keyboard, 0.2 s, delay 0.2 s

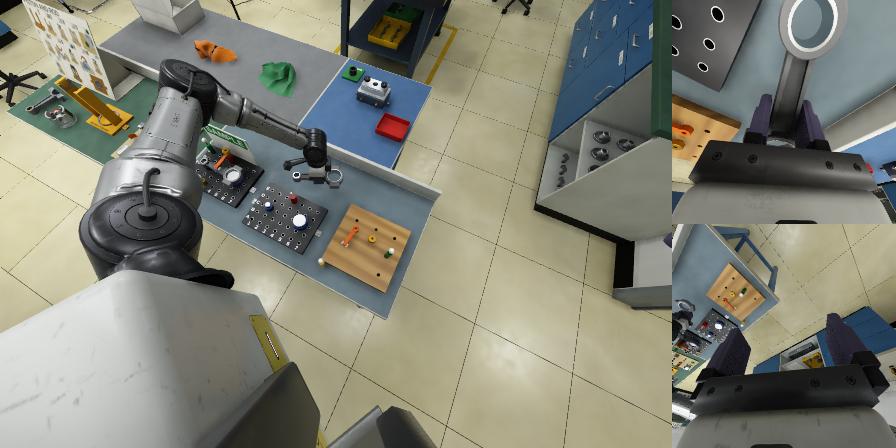R 411 229 35, 0 100 0, 54 0 -84, 94. L -65 724 471, 0 100 1, 1 -1 100, 31. Base. Head 57 69. Camera 794, 0 93 36, 100 0 0

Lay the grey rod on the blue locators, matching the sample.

L> a33 r14 s36 e8 x31
